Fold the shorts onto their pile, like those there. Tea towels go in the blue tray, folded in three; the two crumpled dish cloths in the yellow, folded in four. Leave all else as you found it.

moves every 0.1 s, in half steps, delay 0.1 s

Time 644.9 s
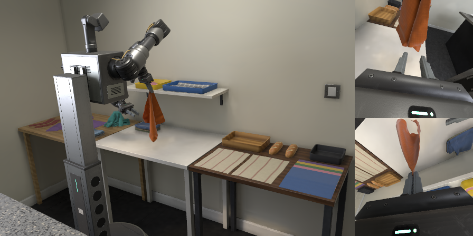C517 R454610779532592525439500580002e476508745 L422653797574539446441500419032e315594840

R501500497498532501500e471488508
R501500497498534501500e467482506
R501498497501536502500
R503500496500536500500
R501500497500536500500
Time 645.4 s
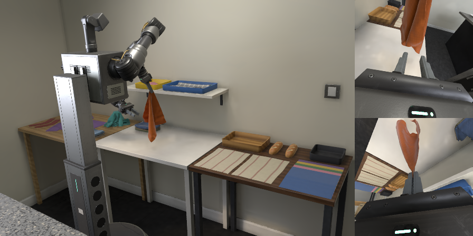C517 R454610779537592514465500594002e469505747 L422653797574539446441500419032e315594840

R504500498500538500500
R502500499501538502500
R502500499499538503500
R502500499499538503500e490504507
R502500499500538500500
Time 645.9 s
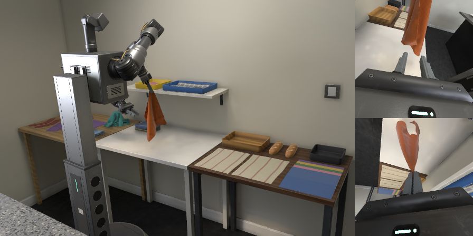C517 R455610779538592502496500600002e467507749 L422653797574539446441500419032e315594840

R502498499500534500500
R501500497500534500500e491500505
R502500499501532502500e485492501
R502500499500530500500
R500498500500526500500
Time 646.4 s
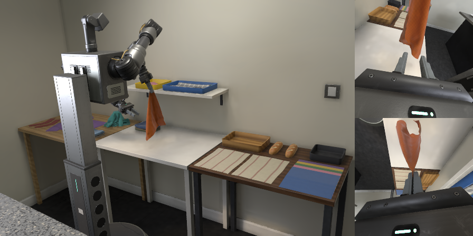C517 R455610779537593491525500597002e464507751 L422653797574539446441500419032e315594840

R500498500500524500500
R500500500501520502500
R500500500501516502500
R501500497500514500500
hold
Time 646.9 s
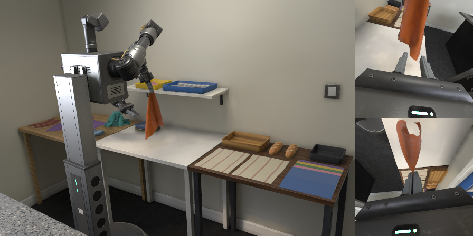C517 R455610779534593485542500591002e464509751 L422653797574539446441500419032e315594840

R499500498
hold
hold
hold
hold
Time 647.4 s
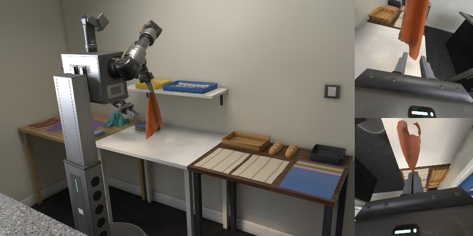C517 R455610778534593484544500590002e464509751 L422653797574539446441500419032e315594840

hold
hold
hold
hold
hold
